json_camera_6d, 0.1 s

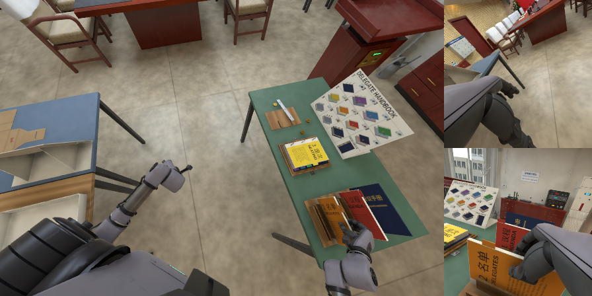R 537 327 665, 5 -12 99, 95 -30 -8, 17, tips 15 30 125, 22 63 126, 5 63 126, -12 63 122, -32 64 109. L -249 119 821, 4 34 94, 72 64 -26, 96, tips 15 12 123, 26 -105 124, 5 -106 125, -16 -106 122, -40 -102 103. Base. Camera 878, 0 -39 -92
{"right": {"position": [0.537, 0.327, 0.665], "rotation": [-0.311, -0.945, -0.096, 0.949, -0.304, -0.083], "gripper": 0.017, "thumb": [0.015, 0.030, 0.125], "index": [0.022, 0.063, 0.126], "middle": [0.005, 0.063, 0.126], "ring": [-0.012, 0.063, 0.122], "little": [-0.032, 0.064, 0.109]}, "left": {"position": [-0.249, 0.119, 0.821], "rotation": [0.693, -0.688, 0.216, 0.720, 0.643, -0.262], "gripper": 0.096, "thumb": [0.015, 0.012, 0.123], "index": [0.026, -0.105, 0.124], "middle": [0.005, -0.106, 0.125], "ring": [-0.016, -0.106, 0.122], "little": [-0.040, -0.102, 0.103]}, "base": [0.000, 0.000, 0.000]}

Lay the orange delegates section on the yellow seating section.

{"right": {"position": [0.538, 0.327, 0.665], "rotation": [-0.310, -0.946, -0.096, 0.949, -0.303, -0.083], "gripper": 0.013, "thumb": [0.015, 0.034, 0.125], "index": [0.022, 0.060, 0.126], "middle": [0.005, 0.060, 0.126], "ring": [-0.012, 0.061, 0.122], "little": [-0.032, 0.062, 0.109]}, "left": {"position": [-0.248, 0.119, 0.821], "rotation": [0.693, -0.688, 0.216, 0.720, 0.643, -0.263], "gripper": 0.096, "thumb": [0.015, 0.012, 0.123], "index": [0.026, -0.105, 0.124], "middle": [0.005, -0.106, 0.125], "ring": [-0.016, -0.106, 0.122], "little": [-0.040, -0.102, 0.103]}, "base": [0.000, 0.000, 0.000]}
